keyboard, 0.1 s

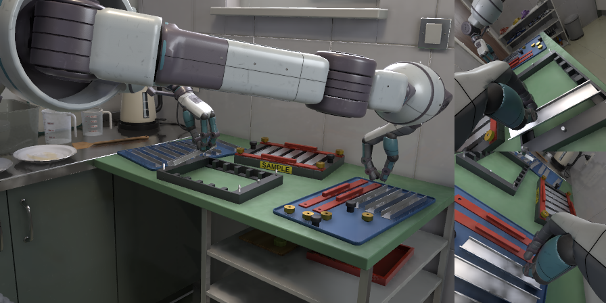R 433 414 1277, 4 100 -4, -70 6 71, 7, tips 21 44 153, 30 72 155, 6 72 155. L -68 391 1459, 14 99 -7, -77 15 62, 0, tips 21 -49 153, 29 -65 155, 6 -66 154. Base. Camera 477, 1 27 96, 100 -2 0

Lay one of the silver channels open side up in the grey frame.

L> f4 s1
